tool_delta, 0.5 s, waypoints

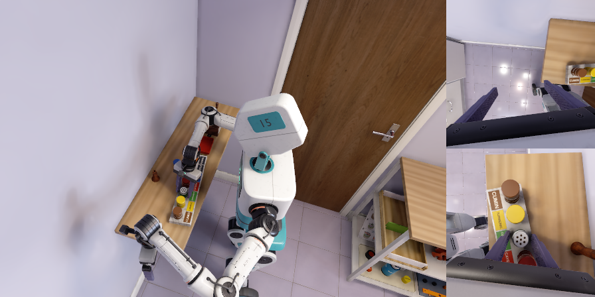R -87 1287 798, -12 97 -21, -88 0 48, 58. L -154 1101 395, 0 100 0, 7 0 100, 128. Base. Camera 1335, 7 76 65, 100 -9 0

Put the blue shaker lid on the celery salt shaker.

R504508450500499497500
